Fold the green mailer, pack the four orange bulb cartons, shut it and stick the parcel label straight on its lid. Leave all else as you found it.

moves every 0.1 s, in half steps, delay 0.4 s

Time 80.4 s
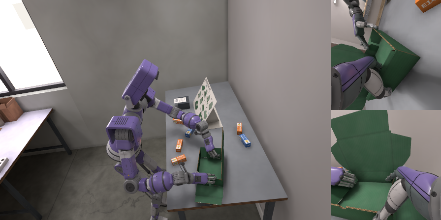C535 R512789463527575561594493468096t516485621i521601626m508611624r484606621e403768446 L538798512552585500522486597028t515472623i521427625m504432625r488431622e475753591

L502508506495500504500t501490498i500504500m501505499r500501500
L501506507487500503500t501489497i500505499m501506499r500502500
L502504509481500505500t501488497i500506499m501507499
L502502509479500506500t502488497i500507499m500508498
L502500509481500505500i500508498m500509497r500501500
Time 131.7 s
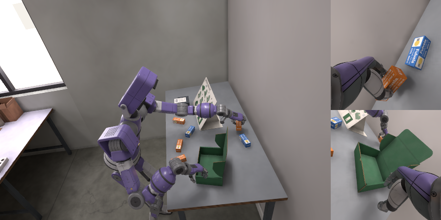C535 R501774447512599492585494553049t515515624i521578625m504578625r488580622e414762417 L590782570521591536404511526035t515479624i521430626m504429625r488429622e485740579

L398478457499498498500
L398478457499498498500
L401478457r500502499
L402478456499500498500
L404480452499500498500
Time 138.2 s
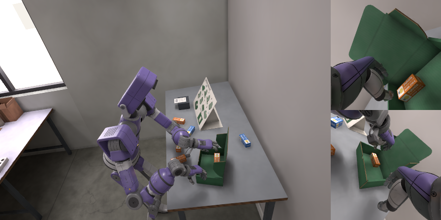C535 R495775446511599491585495552049t515515624i521578625m504578625r488580622e405762416 L526774499538586535408532521044t515483624i521424626m504424625r487424622e460763555

hold
hold
hold
hold
hold
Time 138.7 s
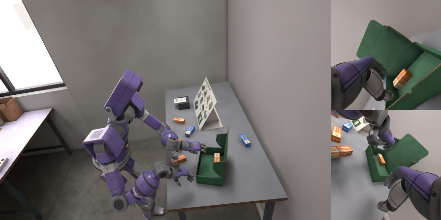C535 R481774444512599492585494552049t515515624i521578625m504578625r488580622e394762415 L511773497539585534408534521044t515483624i521424626m504424625r487424622e450763555

hold
L495502525498492501500t500503500i500497500m500497500r500497500
L486504553496484501500t500508500i500491500m500491500r500491500
L479508579493478501500t500508500
L476510597491472502500
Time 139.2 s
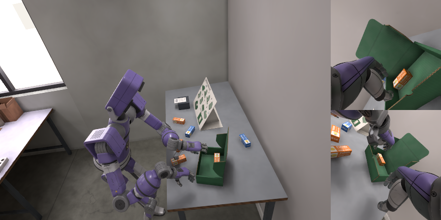C535 R481774445511599491585495552049t515515624i521578625m504578625r488580622e394762415 L512773497539585534408533521044t515483624i521424626m504424625r487424622e450763555

L472510605491468502500e468508562
L472510605491468502500e457512555
L474510604491468502500e433522539
L472510605493468503500e414532518
L474510604493468503500e409532502
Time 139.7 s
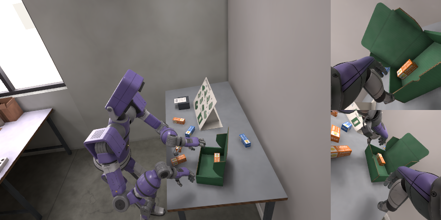C535 R481774445511599492585495552049t515515624i521578625m504578625r488580622e394762415 L508775514532588536406533503060t515491624i521416626m504415625r487415622e444765566

L474512604494468502500e411528492
L474510604494466502500e417524480
L474510604495466504500e432516483
L472510605495466504500e450506502
L473510607495466504500e465498521
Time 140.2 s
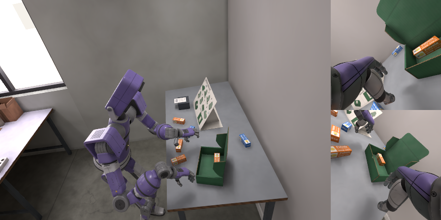C535 R481774445511599492585495552049t515515624i521578625m504578625r488580622e394762415 L500777541519592535408530474061t515491624i521415626m504415625r487415622e423772571

L473512607494466505500e473494527
L474510604494468505500
L474510604493468503500
L473510607493468501500
L473510607492470499500
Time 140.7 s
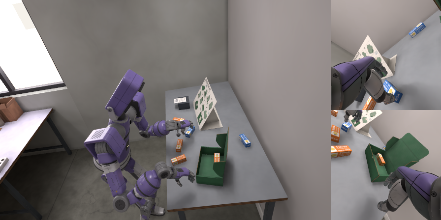C535 R481774445511599492585495552049t515515624i521578625m504578625r488580622e394762415 L493780568506594534419525447061t515491624i521415626m504415625r487415622e410773573

L474510604492472499500
L471510604492472499500e483490524
L472510602492472499500e489490524
L476508597492474499500e494492521
L477508586492476499500e499492514
